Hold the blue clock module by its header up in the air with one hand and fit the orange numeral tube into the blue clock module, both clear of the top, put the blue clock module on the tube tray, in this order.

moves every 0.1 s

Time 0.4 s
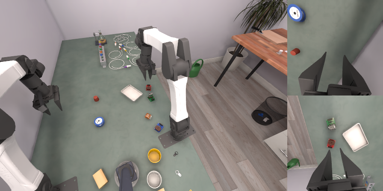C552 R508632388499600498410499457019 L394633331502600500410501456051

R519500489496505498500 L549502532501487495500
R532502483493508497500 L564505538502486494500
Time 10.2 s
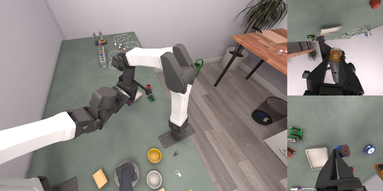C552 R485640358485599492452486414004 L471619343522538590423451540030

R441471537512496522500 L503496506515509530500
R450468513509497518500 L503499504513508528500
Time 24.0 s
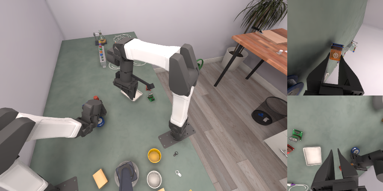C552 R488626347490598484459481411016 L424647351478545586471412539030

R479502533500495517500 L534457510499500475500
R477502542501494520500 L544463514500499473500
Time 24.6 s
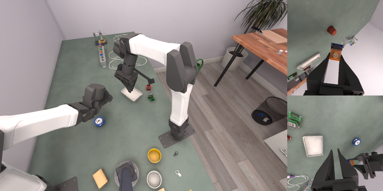C552 R483627360472595485466475409016 L440632358493546588444425535030

R487496548506495519500 L567498512494500470500
R490496547506495517500 L568497509494499469500
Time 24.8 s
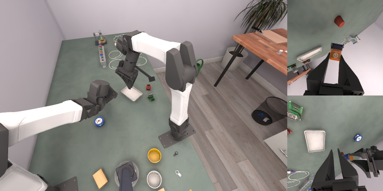C552 R482626366466593486468475409016 L448631360499548588436432536030

R493497542506497514500 L570493508493499469500
R495498535 L571490507493499469500
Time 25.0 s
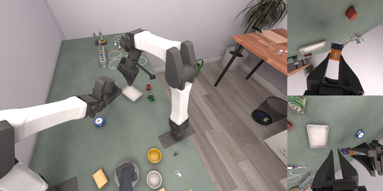C552 R482626370462592488470475408016 L454630361503549587430439537030

R495499525503499508500 L569491505493499471500
L564493503493500475500
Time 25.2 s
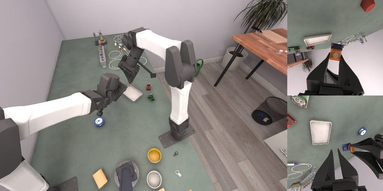C552 R482626375458590490471476407016 L465627363511549587421451537030

R495500510501499504500 L554497501493500480500
L542501500494501486500
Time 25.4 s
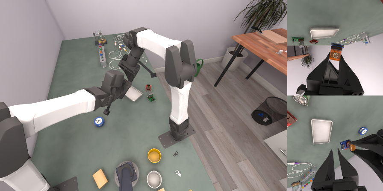C552 R482626376457590490471476407016 L473625364516548586417460538030

L529504499
hold
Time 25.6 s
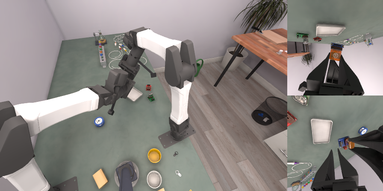C552 R482626376456589490471476407016 L478625364519549585415465539030

hold
hold
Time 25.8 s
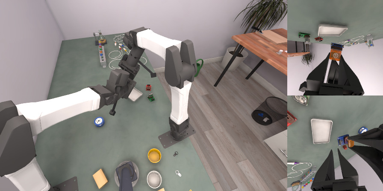C552 R482626376456589490472476407016 L479626364520550584414467540030

L508501501
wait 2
R490503498500500504500
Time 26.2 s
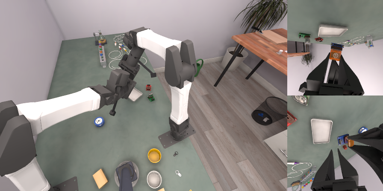C552 R482626376456589490472476407016 L479626364519550584414467540030

R486507491500501505500
R483512485499501505500
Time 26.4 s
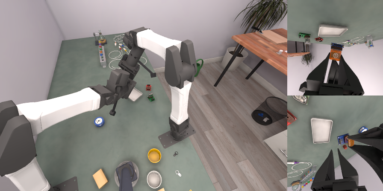C552 R481626376456589491472476407016 L479626364519550584414467540030

R483516480497501504500
R484516478497500503500
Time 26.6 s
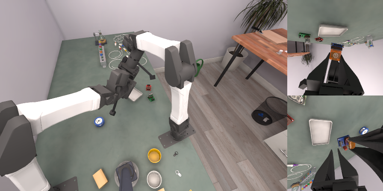C552 R481630374456589489471474408016 L479626364519550584414467540030

R484513483498500503500
R487514489499500502500
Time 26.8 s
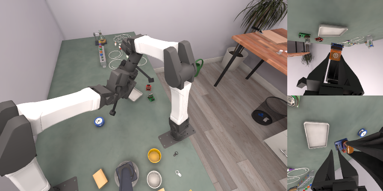C552 R479632372456589487472473408016 L479626364519550584414467540030

R490516493499500500500
R493515495499500499500
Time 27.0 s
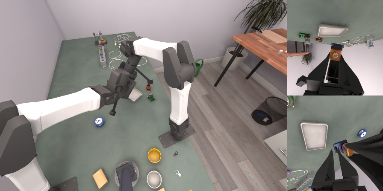C552 R478634370456589487472472408016 L479626364519550584414467540030

R494514497
R496514497499501498500
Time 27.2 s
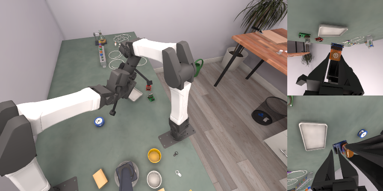C552 R477635370456589487472473408016 L479626364519550584414467540030

R498514497
hold
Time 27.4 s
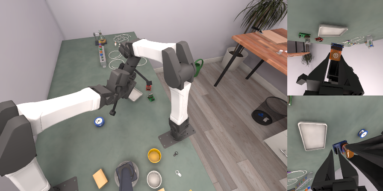C552 R477635370456589487472473408016 L479626364519550584414467540030

hold
R500510498499500497500
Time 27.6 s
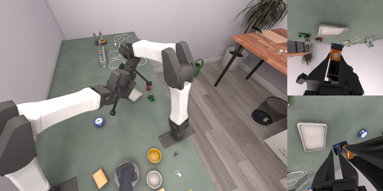C552 R476636370456589487472472408016 L479626364520550584414467540030

R500509498
hold
R500508498499500498500 L507501500
R498503498499500500500 L503502498498501500500
R496497497498499503500 L499504496497501502500
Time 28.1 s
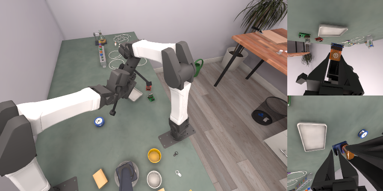C552 R476636370456589487472473408016 L479626364520550584414467540030

R496496497 L498505495
hold
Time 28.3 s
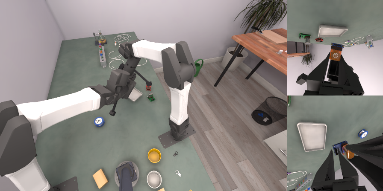C552 R476636370456589487472472408016 L478627363519551584415467540030

R496497497
hold
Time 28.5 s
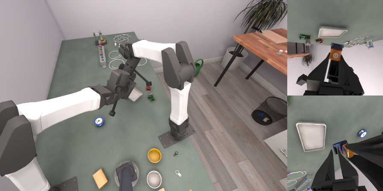C552 R476636370455588486472472408016 L478627363519552583415467540030

R497498498
R498498498499499502484
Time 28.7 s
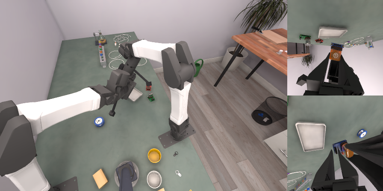C552 R476636370455588486473471408016 L478627363519552583415467540030

hold
hold
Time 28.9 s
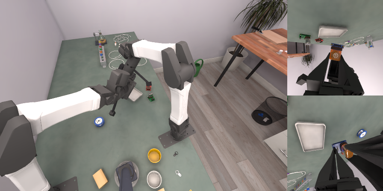C552 R476636369455588486473471408004 L478627363519552584415467540030

R498498499
R498499500 L501500498499501500500
R498503503501500500500 L508485502504501496500
R499507507503500499500 L515470506508502492500
L517467507509502491500
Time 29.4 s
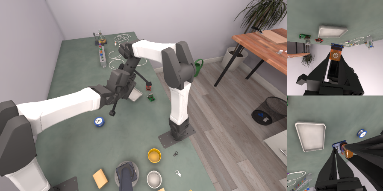C552 R476636369455588486473471408004 L478626363519551584415467540030

L515470506
R499503504501500499500 L509484503504502495500
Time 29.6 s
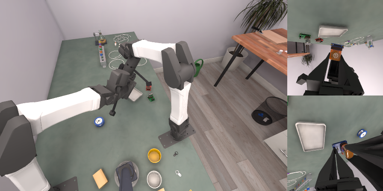C552 R476636370455588486473472408004 L478626363519551584415467540030

R499500501500500500500 L503499500500501499500
R499499500 L502502499499501500500
L501502499
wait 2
L502501499500501500516
L502500500
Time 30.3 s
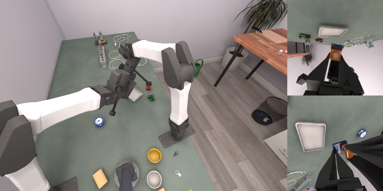C552 R476636370455588486473471408004 L478626363519551584415467540036

R500499501
L501499498
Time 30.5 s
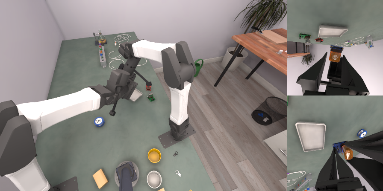C552 R476636370455588486473472408004 L478626363519551584415467540046

L496496488500500500500
R501500502501500499500 L491492476500499500514
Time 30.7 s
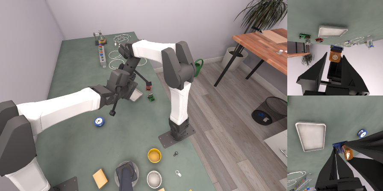C552 R476636370455588486473472408004 L478626363519551584415467540057

R509505509501499492500 L485490464
R517510517501499484500 L482486455500499500515
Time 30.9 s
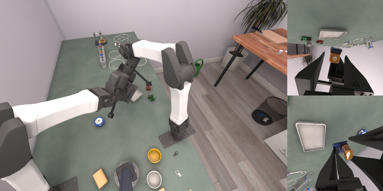C552 R477636370456589486472472408004 L477627359519553583415466541071

R521515527502499478500 L481482454
R522518536503498474500 L481483457501499498500
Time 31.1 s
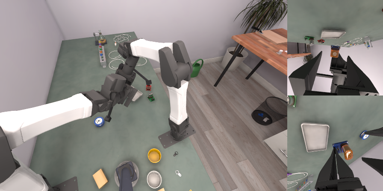C552 R478637373462592487471475408004 L475624353520551583415467541075

R525521539503498471500 L483490467
R527521540503497471500 L486498477
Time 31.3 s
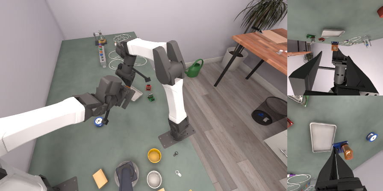C552 R479639377470594487469478407004 L474622350521550584415467541075

R523521538502498475500
R518519533502498481500
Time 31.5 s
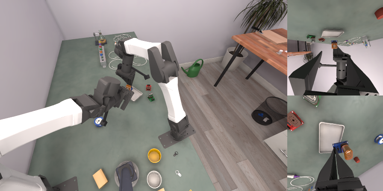C552 R481643383482598489467484407004 L472622348520550584414468540075

R514515524
R511510515500499491500 L496502494499499501500
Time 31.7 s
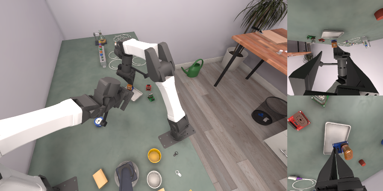C552 R482645386488599489467486407004 L472622347520551584414468540075

hold
hold
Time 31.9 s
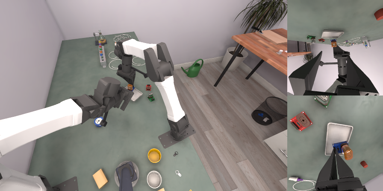C552 R483646387490599489467487407004 L472622347520551584414468540075

R502513506504499495500
R500525507507499493500
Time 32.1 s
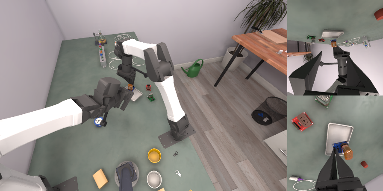C552 R483646387491599490467487406004 L472622347520551584414468540075

R499533505507499493500
R500539501505499493500 L496501494
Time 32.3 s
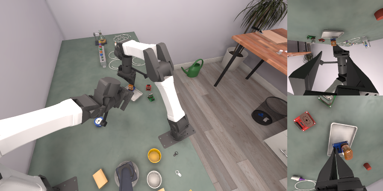C552 R483648388493600493467491406004 L472622347520551584414468540075

R499537497
R498531497501500496500
